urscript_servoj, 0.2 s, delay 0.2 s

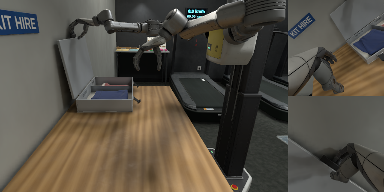R joints 83 29 -66 47 28 -40 61, 985 -146 427, 55 -1 -83, 83 0 55, 32, tips 15 27 134, 25 76 136, 6 74 134, -11 75 131. L joints 68 87 -73 142 51 -68 81, 543 286 305, 0 0 -100, -100 1 0, 81, tips 11 -3 134, 25 -100 135, 6 -100 135, -11 -100 132. Torso joints 788. Base. Camera 617 1154 479, -6 -94 -34, -100 6 2
servoj([1.4480, 0.4982, -1.1564, 0.8214, 0.4814, -0.6974, 1.0693]) # right
rq_move(176) # right
set_thumb([0.015, 0.027, 0.134]) # right
set_index([0.025, 0.076, 0.136]) # right
set_middle([0.006, 0.074, 0.134]) # right
set_ring([-0.011, 0.075, 0.131]) # right
servoj([1.1842, 1.5147, -1.2660, 2.4714, 0.8845, -1.1873, 1.4174]) # left
rq_move(56) # left
set_thumb([0.011, -0.003, 0.134]) # left
set_index([0.025, -0.100, 0.135]) # left
set_middle([0.006, -0.100, 0.135]) # left
set_ring([-0.011, -0.100, 0.132]) # left
set_torso([0.788])
set_base([0.000, 0.000, 0.0000])

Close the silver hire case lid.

servoj([1.4442, 0.4797, -1.1630, 0.7846, 0.5106, -0.6819, 1.0475]) # right
rq_move(171) # right
set_thumb([0.014, 0.026, 0.134]) # right
set_index([0.025, 0.074, 0.135]) # right
set_middle([0.006, 0.080, 0.137]) # right
set_ring([-0.011, 0.075, 0.132]) # right
servoj([1.1858, 1.5126, -1.2658, 2.4679, 0.8874, -1.1875, 1.4152]) # left
rq_move(57) # left
set_thumb([0.010, -0.003, 0.134]) # left
set_index([0.025, -0.099, 0.135]) # left
set_middle([0.007, -0.100, 0.136]) # left
set_base([0.000, 0.000, 0.0006])
